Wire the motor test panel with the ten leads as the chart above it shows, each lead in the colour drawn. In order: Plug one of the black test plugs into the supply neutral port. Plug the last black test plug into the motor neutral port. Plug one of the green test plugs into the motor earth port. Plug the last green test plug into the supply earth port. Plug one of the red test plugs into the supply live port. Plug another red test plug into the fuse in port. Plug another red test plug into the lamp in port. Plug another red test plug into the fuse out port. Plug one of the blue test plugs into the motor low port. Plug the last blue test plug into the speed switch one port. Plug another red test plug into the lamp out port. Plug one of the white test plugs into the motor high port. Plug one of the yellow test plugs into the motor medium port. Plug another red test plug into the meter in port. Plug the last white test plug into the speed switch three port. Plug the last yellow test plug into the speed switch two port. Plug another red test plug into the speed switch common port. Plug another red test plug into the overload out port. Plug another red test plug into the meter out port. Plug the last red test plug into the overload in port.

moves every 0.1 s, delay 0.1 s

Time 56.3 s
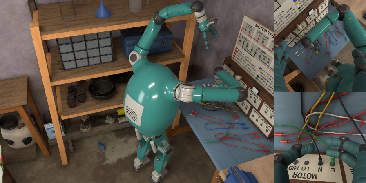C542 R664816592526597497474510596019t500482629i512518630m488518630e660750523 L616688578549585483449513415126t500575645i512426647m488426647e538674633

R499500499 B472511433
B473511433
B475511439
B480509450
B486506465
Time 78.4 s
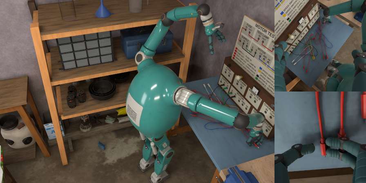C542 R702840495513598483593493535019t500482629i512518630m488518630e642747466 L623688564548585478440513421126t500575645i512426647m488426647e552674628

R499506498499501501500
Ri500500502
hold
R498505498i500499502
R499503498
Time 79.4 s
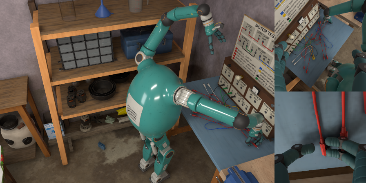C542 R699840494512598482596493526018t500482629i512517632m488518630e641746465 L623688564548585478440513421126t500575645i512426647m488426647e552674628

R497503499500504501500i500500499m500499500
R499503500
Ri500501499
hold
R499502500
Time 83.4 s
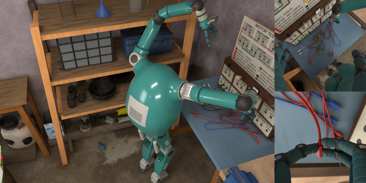C542 R692816524514598484590494542005t500488629i512510630m488511631e644726479 L620688587551585488458513410126t500575645i512426647m488426647e537674634

hold
hold
hold
hold
hold
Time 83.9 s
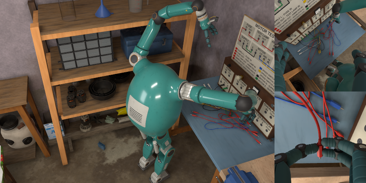C542 R691816523514598484591494542005t500488629i512510630m488511631e644726479 L620688586551585488458513410126t500575645i512426647m488426647e538674634

hold
R497500510
R494500522
R491500534
R489500542
R487500549
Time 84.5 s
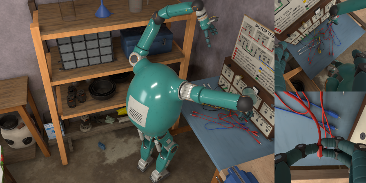C542 R689816534514598484591494542005t500488629i512510630m488511631e650731484 L620688586551585488458513410126t500575645i512426647m488426647e538674634

R486500552
R485500553
R486500552
R486500552
R486500553500498500500e518518545
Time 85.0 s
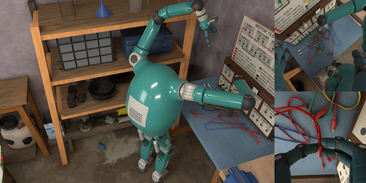C542 R682816559514598484591494542005t500488629i512510630m488511631e660742497 L620688586551585488458513410126t500575645i512426647m488426647e538674634

R485500553499491501500e515515547
R485500552499484502500e511513547
R485500552499476502500
R486500552499470502500
R485501552498467502500
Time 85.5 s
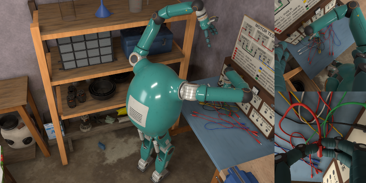C542 R674816590516598486576497565005t500488629i512510630m488511631e667751527 L620688586551585488458513410126t500575645i512426647m488426647e538674633

R485500552497467502500
R486500552497468501500
R486500552498468501500
R485500552498467501500
R486501552497467500500t500513492i500491495m500489494e487499546
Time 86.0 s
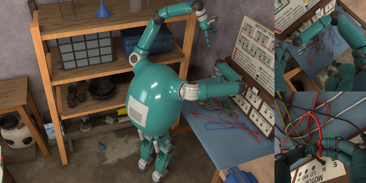C542 R667816616519598491531503595005t500488629i512510630m488511631e666754547 L620688586551585488458513410126t500575645i512426647m488426647e538674634

R490505552497467500500t500512493e484499546
R497511550498469500500t500513492i500490495m500488494
R508519539498474499500t500515490i500489493m500486492
R517524526499481499500t500516489i500488493m500485492
R519522513500489500500
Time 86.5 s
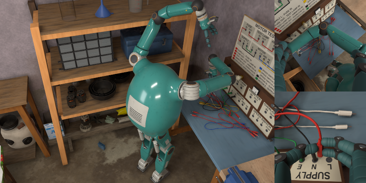C542 R665822643523597497472510595005t500488629i512510630m488511631e656757572 L620688587551585488458513410126t500575645i512426647m488426647e538674634

R515516506
R508509502t500515490m500486492
Rt500512492i500491495m500489494
hold
hold
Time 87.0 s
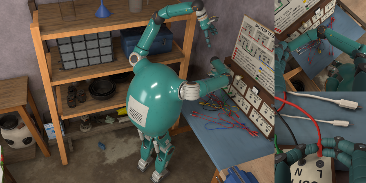C542 R670828646523597498466510593005t500488630i512510630m488511631e655760573 L620688586551585488458513410126t500575645i512426647m488426647e538674634

R506500501501500498500
R510499503
R510499503
R506500503500501499500
R505500502
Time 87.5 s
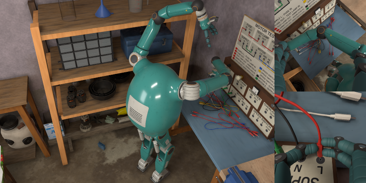C542 R674828647525597499466510594005t500488630i512510630m488511631e655760573 L620688586551585488458513410126t500575645i512426647m488426647e538674634

R504500502500500500500
R504500502
R506500502
R509499502
R511499503t500514491i500490494m500487493
